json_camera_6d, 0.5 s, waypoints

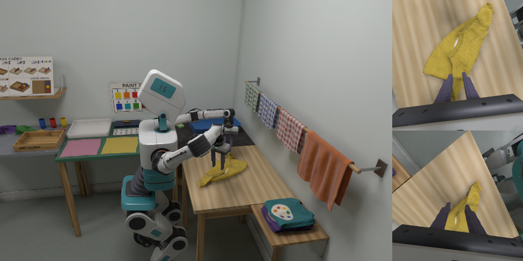R 129 208 1579, 6 83 55, -85 -25 46, 45. L 213 137 1846, -3 98 21, -100 -3 -1, 30. Base. Camera 1024, 2 -90 -44
{"right": {"position": [0.129, 0.208, 1.579], "rotation": [-0.519, 0.496, -0.696, -0.853, -0.246, 0.461], "gripper": 0.045}, "left": {"position": [0.213, 0.137, 1.846], "rotation": [0.008, 0.207, -0.978, -1.000, -0.028, -0.014], "gripper": 0.030}, "base": [0.000, 0.000, 0.000]}

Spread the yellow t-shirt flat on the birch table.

{"right": {"position": [0.112, 0.227, 1.659], "rotation": [-0.748, 0.451, -0.486, -0.648, -0.345, 0.679], "gripper": 0.041}, "left": {"position": [0.226, 0.150, 1.856], "rotation": [-0.088, 0.202, -0.975, -0.995, -0.061, 0.077], "gripper": 0.030}, "base": [0.000, 0.000, 0.000]}
